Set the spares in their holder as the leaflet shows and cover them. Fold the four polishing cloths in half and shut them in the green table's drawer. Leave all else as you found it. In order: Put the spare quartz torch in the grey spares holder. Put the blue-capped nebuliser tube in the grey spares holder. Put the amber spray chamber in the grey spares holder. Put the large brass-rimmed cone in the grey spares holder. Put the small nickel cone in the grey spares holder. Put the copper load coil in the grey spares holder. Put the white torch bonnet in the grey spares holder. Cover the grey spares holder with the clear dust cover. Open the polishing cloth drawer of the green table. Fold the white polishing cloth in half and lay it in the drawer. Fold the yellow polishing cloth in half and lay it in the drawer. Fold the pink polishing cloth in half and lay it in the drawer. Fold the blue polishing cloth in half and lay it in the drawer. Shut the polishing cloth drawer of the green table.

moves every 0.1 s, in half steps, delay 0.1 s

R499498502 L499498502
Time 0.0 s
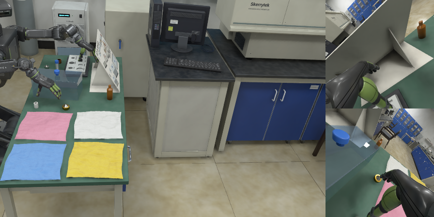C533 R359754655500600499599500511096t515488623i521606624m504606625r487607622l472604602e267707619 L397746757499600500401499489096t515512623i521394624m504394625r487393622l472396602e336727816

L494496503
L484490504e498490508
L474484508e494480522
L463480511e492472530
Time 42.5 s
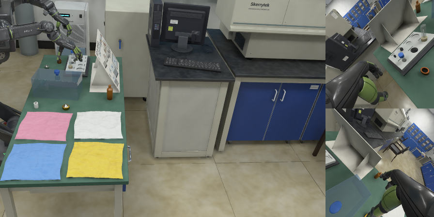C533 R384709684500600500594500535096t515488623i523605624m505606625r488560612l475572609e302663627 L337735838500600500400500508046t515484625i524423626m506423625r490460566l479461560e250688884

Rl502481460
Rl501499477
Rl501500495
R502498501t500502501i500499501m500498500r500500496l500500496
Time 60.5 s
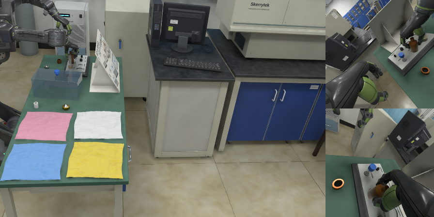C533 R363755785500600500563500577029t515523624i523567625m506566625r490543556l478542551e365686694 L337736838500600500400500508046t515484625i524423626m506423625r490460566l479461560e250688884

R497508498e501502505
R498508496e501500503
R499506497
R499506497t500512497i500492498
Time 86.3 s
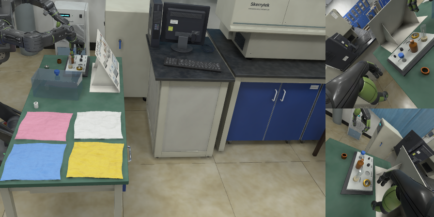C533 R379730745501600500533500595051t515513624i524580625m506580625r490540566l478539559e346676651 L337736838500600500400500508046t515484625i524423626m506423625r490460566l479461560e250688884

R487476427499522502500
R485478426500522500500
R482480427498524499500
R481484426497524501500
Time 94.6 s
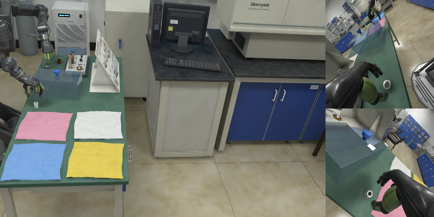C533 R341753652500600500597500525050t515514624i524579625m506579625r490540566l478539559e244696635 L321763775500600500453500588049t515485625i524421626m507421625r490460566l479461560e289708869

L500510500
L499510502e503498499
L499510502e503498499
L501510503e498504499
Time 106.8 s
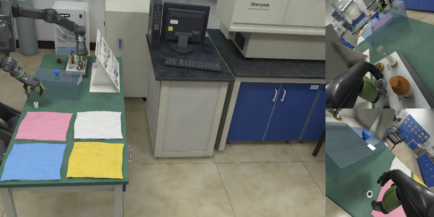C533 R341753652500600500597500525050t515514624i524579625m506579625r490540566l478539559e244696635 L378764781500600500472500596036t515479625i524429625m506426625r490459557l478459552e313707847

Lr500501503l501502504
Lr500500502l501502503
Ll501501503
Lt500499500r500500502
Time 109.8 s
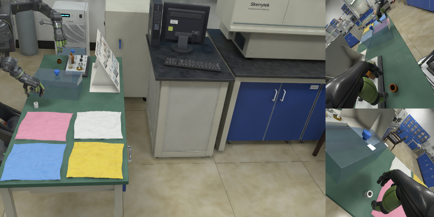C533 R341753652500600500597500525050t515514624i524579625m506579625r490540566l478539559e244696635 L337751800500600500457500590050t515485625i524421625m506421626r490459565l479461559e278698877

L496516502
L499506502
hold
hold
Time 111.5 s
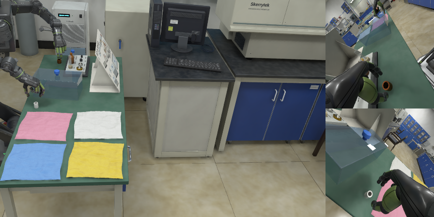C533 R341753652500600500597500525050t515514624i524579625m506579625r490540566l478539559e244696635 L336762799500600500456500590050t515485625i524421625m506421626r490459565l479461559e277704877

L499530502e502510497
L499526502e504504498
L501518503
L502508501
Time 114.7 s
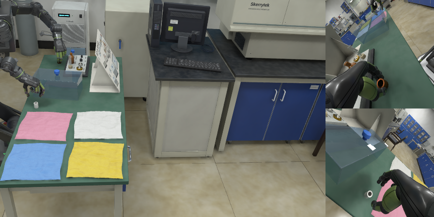C533 R341753652500600500597500525050t515514624i524579625m506579625r490540566l478539559e244696635 L336770800500600500456500590021t516473625i523437626m506436626r491459558l479460553e277706876

L502494501
L502484501r500499499l500499499
L502470501
L501456503
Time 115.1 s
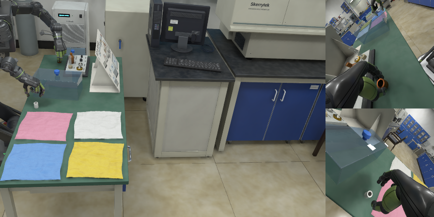C533 R341753652500600500597500525050t515514624i524579625m506579625r490540566l478539559e244696635 L336768799500600500456500590021t516473625i523437626m506436626r490458557l478459552e277706876

L501444503
L502434501
L507432500
L516432500500502500500
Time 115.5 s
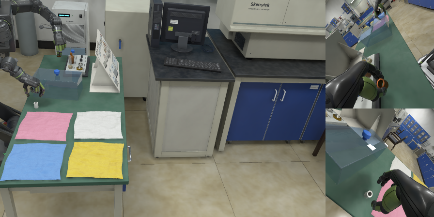C533 R341753652500600500597500525050t515514624i524579625m506579625r490540566l478539559e244696635 L336755799500600500456500590021t516473625i523437626m506436626r490458556l478459551e277701877

L526436499502504501500t500486496i500505498m500508497r500499499
L539442497502506501500t500485496i500506498m500509497
L550454494500510500500t500484496m499510496
L559466495500512500500e548482477
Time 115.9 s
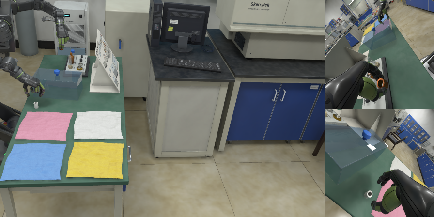C533 R341753652500600500597500525050t515514624i524579625m506579625r490540566l478539559e244696635 L343742799500600501459499591021t516472625i524437625m507436626r490457556l478459551e282696876

L565474496500510500500
L568482495500510500500
L569488496500508500500
L569494496500508500500
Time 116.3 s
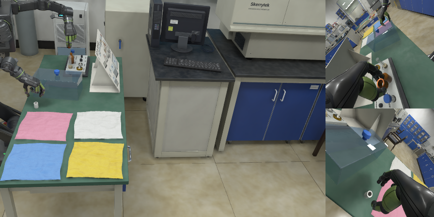C533 R341753652500600500597500525050t515514624i524579625m506579625r490540566l478539559e244696635 L357737797500600500467500594021t515472625i524437625m505436626r490457556l478459551e294693870

L568502495498506499500
L563518495498504499500
L552534498501504498500
L539548500
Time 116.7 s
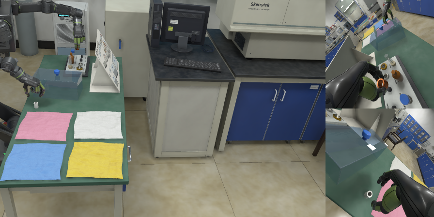C533 R341753652500600500597500525050t515514624i524579625m506579625r490540566l478539559e244696635 L372740796499600500471500596021t515472625i524437625m505436626r490457556l478459551e304695861

L523556500e514522480
L509554501e507522488
L501544503e500518496
L499534502
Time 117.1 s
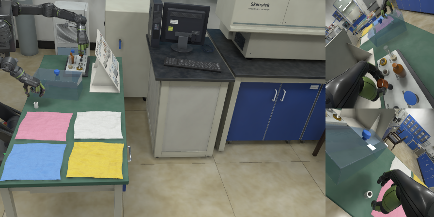C533 R341753652500600500597500525050t515514624i524579625m506579625r490540566l478539559e244696635 L377751796500600500472499596021t515472625i524437625m505436626r490457556l478459551e308700856

L499520502
hold
hold
hold
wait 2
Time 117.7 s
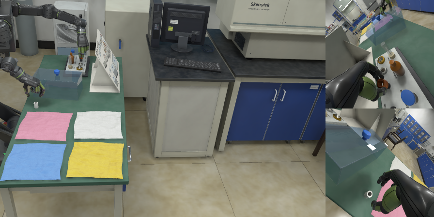C533 R341753652500600500597500525050t515514624i524579625m506579625r490540566l478539559e244696635 L377755796500600501472500596021t515472625i524437625m505436626r490457556l478459551e307702855

hold
L497496501
hold
L499498502
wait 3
L500502500
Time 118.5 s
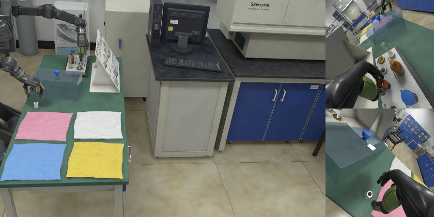C533 R341753652500600500597500525050t515514624i524579625m506579625r490540566l478539559e244696635 L377755796500600501472500596021t515472625i524437625m505436626r490457556l478459551e307702856

L500504500
L500504500
L499506502
L499506502
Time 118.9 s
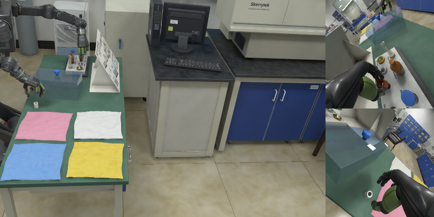C533 R341753652500600500597500525050t515514624i524579625m506579625r490540566l478539559e244696635 L377756796500600501472500596021t515472625i524437625m505436626r490457556l478459551e307703855

L499506502
L497508501
L497508501t500485496m500511495
L499508502
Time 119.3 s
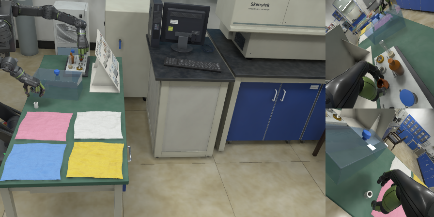C533 R341753652500600500597500525050t515514624i524579625m506579625r490540566l478539559e244696635 L376758796500600501472499596021t515472625i524437625m505436626r490457556l478459551e307704855

L500508500
L500508500
L500506500
L500506500
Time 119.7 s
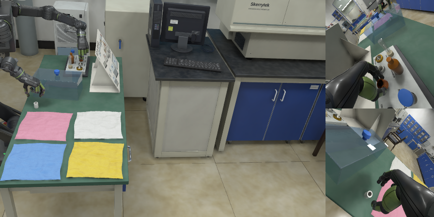C533 R341753652500600500597500525050t515514624i524579625m506579625r490540566l478539559e244696635 L376760796500600501472499596021t515473625i524437625m506436625r490457556l478459551e307705855

L500508500
L499508502
L499498502
hold
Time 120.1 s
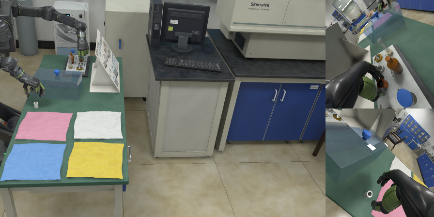C533 R341753652500600500597500525050t515514624i524579625m506579625r490540566l478539559e244696635 L376761796500600501472500596021t515473625i524438625m506437625r490457556l478459551e307706854

hold
hold
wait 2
Lt500485496i499504499m500508497
L502498501t500493499i499502500m500504499
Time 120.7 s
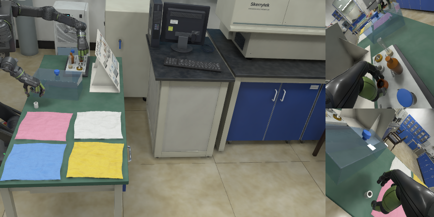C533 R341753652500600500597500525050t515514624i524579625m506579625r490540566l478539559e244696635 L376761796500600501472499596021t516473625i524438625m506437625r490457556l478459551e307706855

Lt500501500i500499500m500499500
Lt500503500i500498500m500498500
Lt500504500i500495500m500496500
L499500502t499509499i500489500m500489500r500501502l500501502
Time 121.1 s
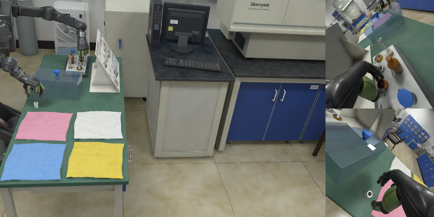C533 R341753652500600500597500525050t515514624i524579625m506579625r490540566l478539559e244696635 L377761796500600501472500596026t516476625i524436625m506435625r490457556l478459551e307706854

Lt499507499r500502506l500502505
Lt499503499r500501505l500501504
hold
Lt500499500i500499500r500500502l501500502
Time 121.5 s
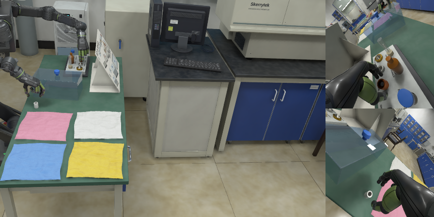C533 R341753652500600500597500525050t515514624i524579625m506579625r490540566l478539559e244696635 L377761796500600501472500596042t515482624i524425625m506425625r490459561l478460556e307706854

Lr500500502
Lr500500502
Lr500500502l500500502
Lr500500502
Ll500500502
L499498502r500501501
L499490502r500501501
L499478502
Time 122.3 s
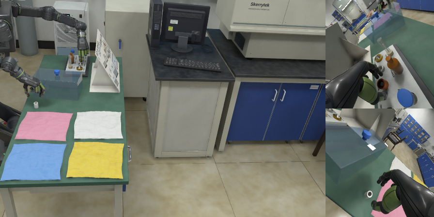C533 R341753652500600500597500525050t515514624i524579625m506579625r490540566l478539559e244696635 L377761796500600501472500596042t515482624i524425625m506424625r490459565l478461559e307706854

L499462502
L499448502
L499436502
L496428502
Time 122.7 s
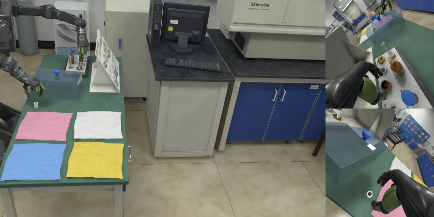C533 R341753652500600500597500525050t515514624i524579625m506579625r490540566l478539559e244696635 L377754796500600501472500596042t515482624i524425625m506424625r490460566l479460559e307702855

L490432517499494502500e492462518
L483444537499484502500
L475460550500476500500
L472472556498474499500
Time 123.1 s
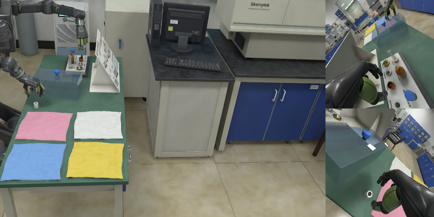C533 R341753652500600500597500525050t515514624i524579625m506579625r490540566l478539559e244696635 L375740799500600500467500594042t515482624i524425625m506424625r490460566l479460559e305695860

L472480556498474499500
L473484554499474502500
L473486554499474502500
L473488554500474500500e448486534
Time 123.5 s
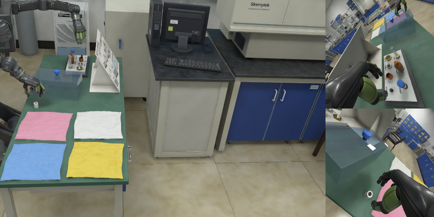C533 R341753653500600500597500525050t515514624i524579625m506579625r490540566l478539559e244696635 L369735811500600500448500586042t515482624i524425625m506424625r490460566l479460559e294693869

L469490554500474500500e447484532
L468490551500474500500e446484529
L468492551500474500500e443490527
L468492551500474500500
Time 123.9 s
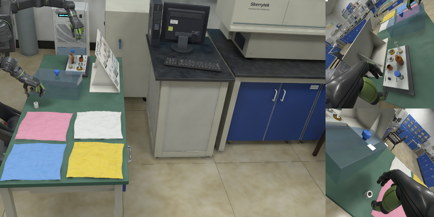C533 R341753652500600500597500525050t515514624i524579625m506579625r490540566l478539559e244696635 L362733822500600500432500574042t515482624i524425625m506424625r490460566l479460559e282690877

L466494547499474502500
L467494545499474502500
L466494547500474500500
L464494546500472500500
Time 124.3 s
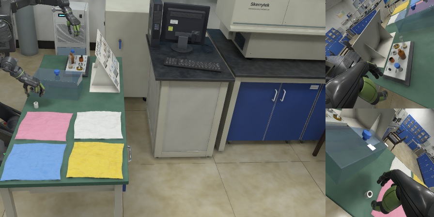C533 R341753653500600500597500525050t515514624i524579625m506579625r490540566l478539559e244696635 L356732831500600499420500561042t515482624i524425625m506424625r490460566l479460559e270689881

L462496545502472501500
L461496542502474501500
L463498539500476500500
L468500535500480500500
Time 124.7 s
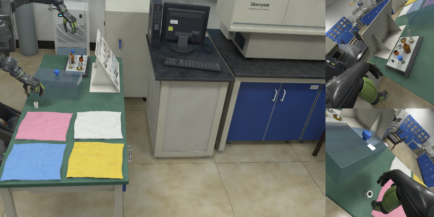C533 R341753653500600500597500525050t515514624i524579625m506579625r490540566l478539559e244696635 L347731842500600500409500541042t515482624i524425625m506424625r490460566l479460559e257688884

L475500527500484500500
L482498519500488500500
L491498511499494502500
L498500503
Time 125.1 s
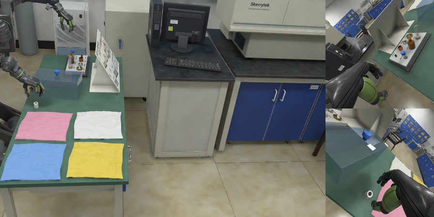C533 R341753653500600500597500525050t515514624i524579625m506579625r490540566l478539559e244696635 L341730848500600500404501528042t515482624i524425625m506424625r490460566l479460559e248687884

hold
hold
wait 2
L502500501
L504502500
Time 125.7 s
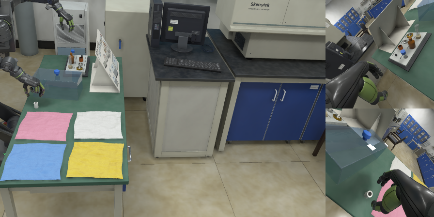C533 R341753653500600500597500525050t515514624i524579625m506579625r490540566l478539559e244696635 L340731849500600499404500528042t515482624i524425625m506424625r490460566l479460559e248687884

hold
hold
hold
R501506503e504492498
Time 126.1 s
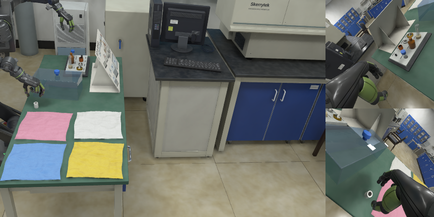C533 R341753653500600500597500525050t515514624i524579625m506579625r490540566l478539559e244696635 L341731849500600499404500528042t515482624i524425625m506424625r490460566l479460559e248688884

R501516503e503484495
R501524503e511480493
R501528505e515478490
R501530505e516476488
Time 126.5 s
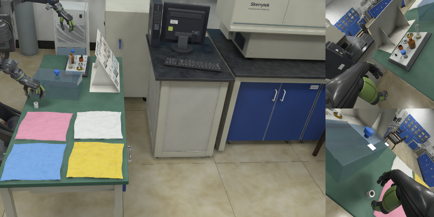C533 R341757653500600500597500525050t515514624i524579625m506579625r490540566l478539559e245694634 L341731849500600499404500528042t515482624i524425625m506424625r490460566l479460559e248687884

R500532504e520478489
R499532502e520480489
R500530500e521480487 Le498494499
R500526500e519484491
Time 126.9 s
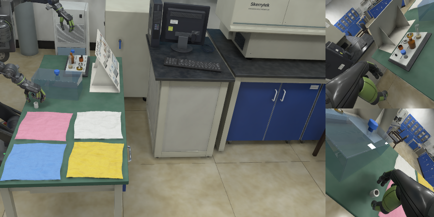C533 R341764654500600500597500524050t515514624i524579625m506579625r490540566l478539559e249689631 L341731849500600499404500528042t515482624i524425625m506424625r490460566l479460559e248688884

R500518500e513490494
R500510500
hold
hold
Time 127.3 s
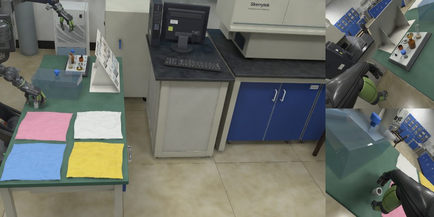C533 R341768654500600500597500524050t515514624i524579625m506579625r490540566l478539559e252686630 L341731849500600499404500528042t515482624i524425625m506424625r490460566l479460559e248687884

Rt500505500i500495500m500495500
hold
Rt500505500i500495500m500495500
Rt500504500i500495500m500495500
Rt500504500i500495500m500495500
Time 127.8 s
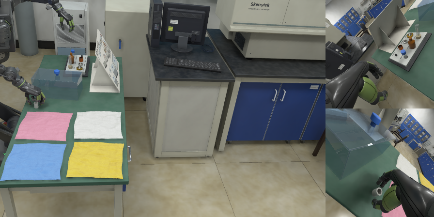C533 R341768654500600500597500524040t515519624i524574625m506574625r490540566l478539559e252687630 L341731849500600499404500528042t515482624i524425625m506424625r490460566l479460559e248687884

Rt500504500i500495500m500495500
Rt500504500i500495500m500495500
Rt500504500i500495500m500495500
Rt500505500i500495500m500495500
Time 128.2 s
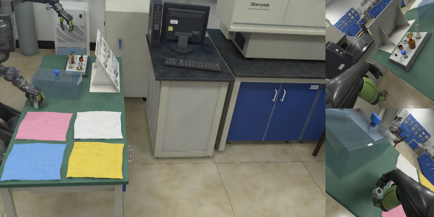C533 R341768654500600500597500524029t515523625i524568625m506568625r490540566l478539559e252687630 L341731849500600499404500528042t515482624i524425625m506424625r490460566l479460559e248687884

Rt500505500i500495500m500495500
Rt500505500i500494500m500495500
Rt500505500i500494500m500495500
Rt499500500i500494500m501500500
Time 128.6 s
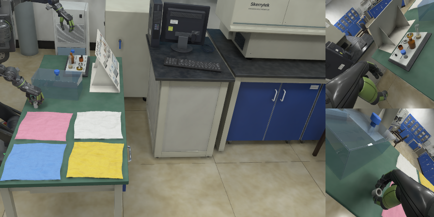C533 R341768654500600500597500524018t515529625i524561626m506562626r490540566l478539559e252687630 L341731849500600499404500528042t515482624i524425625m506424625r490460566l479460559e248687884

Rt500504499i499498499m500498499
Rt501510497i499497498m500496498r500500499l501500499
Rt501513496i499496498m499494497r500500497l501500497
Rt501512497
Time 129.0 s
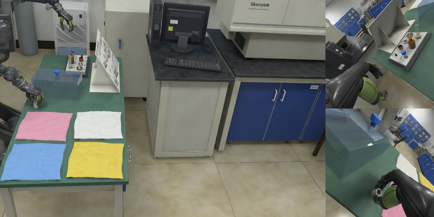C533 R341768654500600500597500524016t515529625i524559625m506561626r490540566l478539559e252687630 L341731849500600499404500528042t515482624i524425625m506424625r490460566l479460559e248687884

Rm500494498r500500497l501500497
Rr500500497
Rt501510497r500500497l501501498
Ri499494498r500500497l500500498
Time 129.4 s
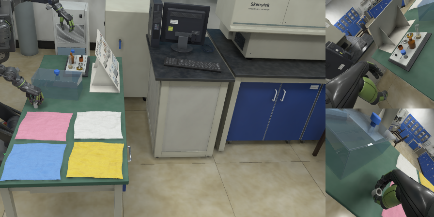C533 R341768654500600500597500524015t515531624i524559625m506561626r490540562l479539556e252687630 L341731849500600499404500528042t515482624i524425625m506424625r490460566l479460559e248687884

hold
Rr500501497l500500498
R502498501
R502486501e508478498
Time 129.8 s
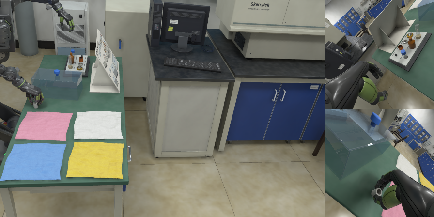C533 R341768654500600500597500524015t516530624i524559625m506561626r491541558l479540553e252687630 L341731849500600499404500528042t515482624i524425625m506424625r490460566l479460559e248687884

R502472501r499501499l500501499e511460497
R503456502
R506442501
R508428502i498495499r500501499l500501499
